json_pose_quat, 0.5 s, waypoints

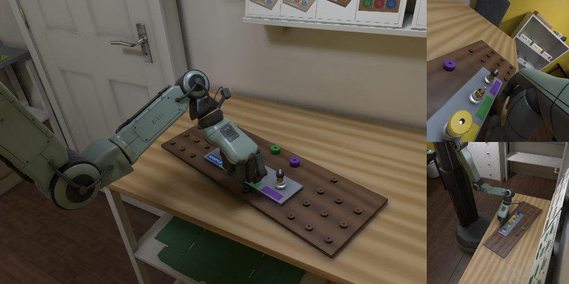R 574 -40 849, 0 0 -100, 15 -99 0, 17, tips 22 30 129, 23 80 131, 8 52 90, -14 49 80. Base. Camera 142 -632 1473, 43 70 -57, 80 -58 -12
{"arm": {"position": [0.574, -0.040, 0.849], "rotation": [0.001, 0.997, 0.076, 0.000], "gripper": 0.017, "thumb": [0.022, 0.030, 0.129], "index": [0.023, 0.080, 0.131], "middle": [0.008, 0.052, 0.090], "ring": [-0.014, 0.049, 0.080]}, "base": [0.000, 0.000, 0.000]}

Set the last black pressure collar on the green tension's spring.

{"arm": {"position": [0.566, -0.051, 0.836], "rotation": [-0.001, 0.997, 0.078, -0.001], "gripper": 0.014, "thumb": [0.022, 0.033, 0.128], "index": [0.023, 0.079, 0.131], "middle": [0.008, 0.052, 0.089], "ring": [-0.014, 0.048, 0.080]}}
